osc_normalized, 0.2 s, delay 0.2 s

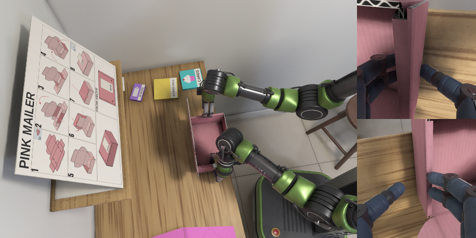R 595 -278 901, 4 27 -96, -23 94 25, 30, tips 0 -24 145, 12 23 146, -12 23 147. L 542 -41 846, 21 -14 -97, -18 97 -17, 19, tips 0 11 141, 12 -26 145, -12 -24 145. Base. Camera 603 267 1966, 9 -42 -90, -99 -10 -5

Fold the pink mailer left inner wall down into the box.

[0.000, 0.000, 0.000, 0.000, 0.000, 0.000, 0.55, 0.000, 0.000, 0.000, 0.000, 0.000, 0.000, 0.000, 0.000, 0.000, -0.002, 0.001, 0.004, 0.000, 0.000, 0.000, 1.00, 0.000, -0.007, 0.002, 0.000, 0.011, -0.002, 0.000, 0.009, -0.002, 0.000, 0.000, 0.000]
